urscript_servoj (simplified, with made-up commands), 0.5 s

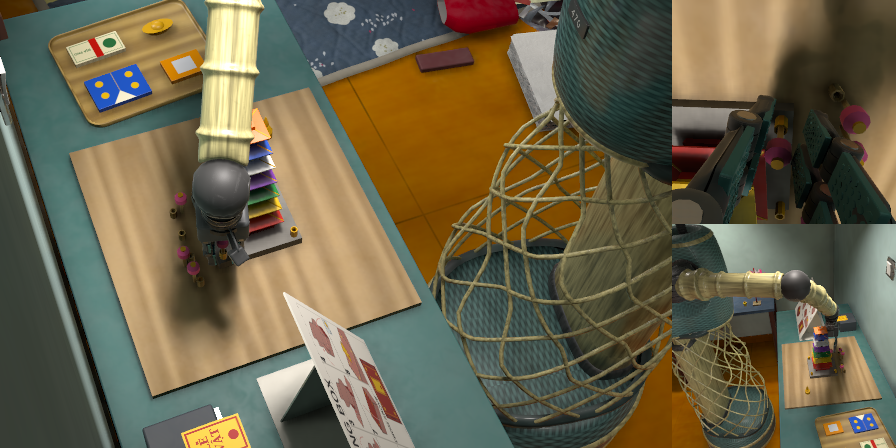R joints 92 9 48 87 94 58 -9, 722 19 85, -1 -17 -99, 100 -10 1, 26. Torso joints 824. Camera 821 884 1478, -18 -52 -83, -97 22 7
servoj([1.6142, 0.1637, 0.8325, 1.5113, 1.6355, 1.0090, -0.1580])
rq_move(195)
set_torso([0.824])

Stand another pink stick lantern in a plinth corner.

servoj([1.6124, 0.1627, 0.8318, 1.5104, 1.6344, 1.0077, -0.1572])
rq_move(186)
